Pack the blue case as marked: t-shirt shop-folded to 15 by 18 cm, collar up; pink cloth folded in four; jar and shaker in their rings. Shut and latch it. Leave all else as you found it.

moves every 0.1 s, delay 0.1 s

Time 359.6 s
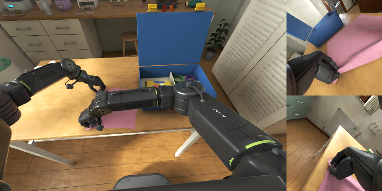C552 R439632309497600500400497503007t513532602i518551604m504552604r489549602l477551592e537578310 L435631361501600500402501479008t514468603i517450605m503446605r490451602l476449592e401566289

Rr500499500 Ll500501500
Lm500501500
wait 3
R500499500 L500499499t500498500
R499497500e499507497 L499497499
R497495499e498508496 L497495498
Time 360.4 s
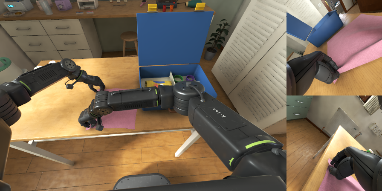C552 R439631309497600500400497502006t513533602i518550604m504552604r489548602l477550592e537578310 L435631361500600500402500479005t514467602i518450604m503448604r490452602l476451592e401566289

R496493499l500499500e496507496 L495493498t500497500i500502500m500501500r500501500
R494492498t500501500i500499500m500499500 L493492498
R493493498 L492492499i500502500m500501500l501501500
R492494498 L492494499500499500500t500498499i500502500m500502500r500502500l501502500
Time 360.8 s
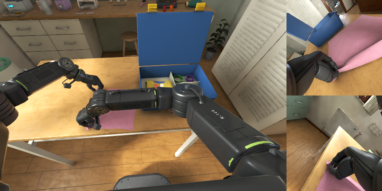C552 R437629309497600500400497502004t513533602i518549604m504551604r489548602l477550592e536580309 L433630361500600500402500479002t514465603i518451604m503449604r490453602l476451592e400565288

R491494499t500501500i500499500r500499500 L491494499i500503499
R490495499 L491495498t500498499m500502500l500502500
R490495499t500501500i500499500m500499500l500499500 L490495498500499500500t500497499
R489496498501500501500t500501500i500499500r500499500 L489496498
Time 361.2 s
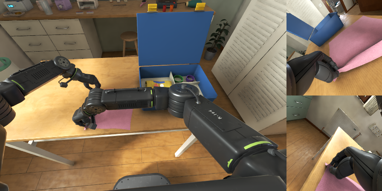C552 R434628309497600499400497502003t513534602i518548604m504551604r489547602l477549592e533579308 L430628360501600500402501479001t514465602i518452604m503451605r490454602l477453592e399565287

R489496498 L489496498500498500500
R489497498t500502500i500499500m500499500l500499500 L489497498
R489498498 L489498498r500501500
R491498499i500498500r500499500l500499500 L491498498
